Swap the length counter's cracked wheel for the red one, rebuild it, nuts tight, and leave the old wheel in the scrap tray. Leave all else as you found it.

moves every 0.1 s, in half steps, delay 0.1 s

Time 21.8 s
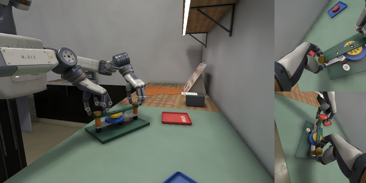C512 R457553393500600500594500535038t515521625i524573625m507573625r490541564l478539558e396505310 L494553426500600501430499571038t515480624i524427625m507427625r490460565l478460558e441517517

R504500500500600500500t500504500i500497500m500497500r500499501e562506562 L502500500498600500500t500497500i500504500m500504500l501501501
R502500500500604500500t500505500i500496500m500495500 L502500500498604500500t500496500i500505500m500505500
R502502500498610502500t500505500i500496500e570490586 L500500500498608500500t500496500m500505500
R500502500498582502500t500505500i500496500m500495500e552480569 L500500500498582500500t500496500i499505500m500506500
R500498500496540500500t500504500i500496500m500495500 L500500500498540500500t500497500i500505500m500501500
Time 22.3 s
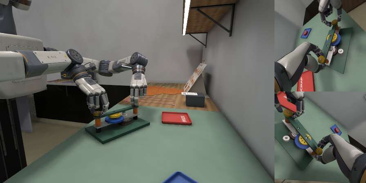C512 R458554393500600501585501448029t515525625i524569625m506569625r490540566l479539559e411507325 L494554427500600500512500599030t515476624i524432625m507431626r490460566l479461559e444518507

Rt499500500i500496500m500495500 Lt500497500i500505500
R498500500i500496500m500501500 Lt500499500i500501500m500503499
Rt500502499i500501500m500498499 Lt501493499i499503499m499507498r500500499l500500499
Rt501509498i500498499m499495498r500500499 L500500500t501489497i499505498m499509497r500500497l500500497
Rt501515496i499495498m499492497r500500497l500500497 Lt501489497i499505498
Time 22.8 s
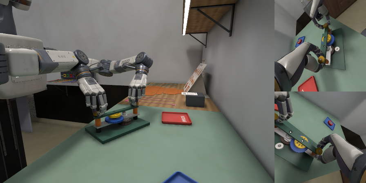C512 R458553393500600500575499434026t515526625i524566625m507568626r490540566l479539559e414505330 L494553427499600499529501596026t515474624i524435626m507433626r490460566l479461559e445517502

Lt501488497i499506498m500508497r500500497
Rt501512497r500500497l501500497 Lt501488497r500500497l501499498
Rr500500497l501501498 Lm500509497l501499498
Rl501501498 Lt501487497r500500497l501499498
Rr500500497l500500498 Lr500500497l500500498
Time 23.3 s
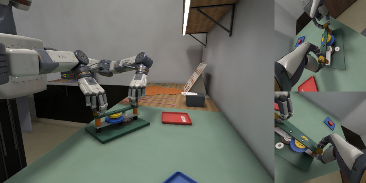C512 R458553393500600500575500434023t515528624i524565625m506567625r490540561l479540555e414505330 L494554427499600499529501596024t515473624i524436625m506434625r491460561l479460555e445517503

Rl500500498 Lt501486497i499506499l500500498
R500500500500488500500r500501497l500500498e494488488 L500500500502486498500r499499498l500500498
R498500500500448500500e473476459 L502500500502448498500t501486496r499499498l500499498
R498500500500410500500t500512497r500501498l500501498 L500500500500410500500t501485496i499507498
R498500500502396500500e436486422 L500500500500396500500m499510497r500499499l500499499
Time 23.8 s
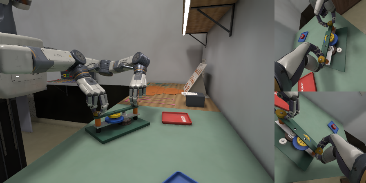C512 R458553393500600500588500453023t516528624i524565625m506567625r490541558l479540553e412502327 L494553427500600501506499600024t516473624i524436625m506434625r490459557l479459552e444517506

R498500500502398500500t499514497i499494499m500492498r500501499 L500500500500398500500t501484495i498508497r500498499
R498500498500400500500t499516496i499493499m500491498r500501499l500501499 L500500500500402500500e491502526
R498500498500400500500i499492498m500490497 L500500500498400500500
R498502498500402500500t499516495r500501499 L502500500498402500500
R500502498502408500500 L502500500500408500500
